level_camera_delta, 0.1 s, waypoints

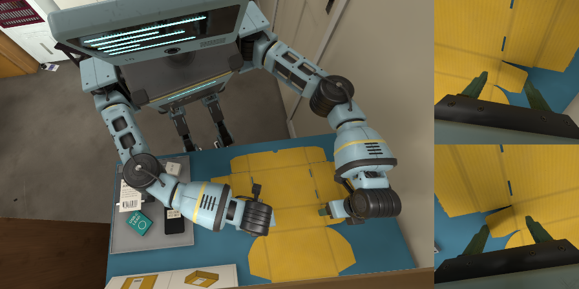R 54 751 29, 4 100 0, 99 -4 10, 78. L 321 748 59, -3 100 -1, 99 3 12, 78. Base. Camera 798, -8 92 38, 100 9 0

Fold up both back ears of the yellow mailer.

R520480500501498497476 L480480500501502502476
